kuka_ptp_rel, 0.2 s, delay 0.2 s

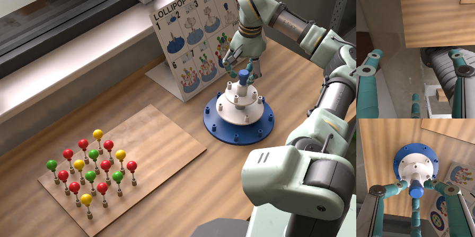R joints 118 107 -102 92 -146 132 162, 227 -674 947, 0 0 -100, 71 -71 0, 40, tips 0 -28 146, 25 14 146, -24 14 146. L joints 116 41 -90 113 -107 121 -59, 415 180 1103, 0 0 -100, 0 -100 0, 142, tips 0 82 147, 71 -41 147, -71 -41 147. Torso joints 338. Base. Camera 87 348 1887, 21 -64 -74, -95 -31 0

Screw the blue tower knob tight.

R: PTP_REL {A1 -3.55, A2 -0.12, A3 2.12, A4 0.01, A5 2.32, A6 -2.16, A7 -21.03}
R: GRIP(41.3)
L: PTP_REL {A1 -0.07, A2 0.02, A3 0.00, A4 0.06, A5 -0.03, A6 -0.06, A7 0.06}
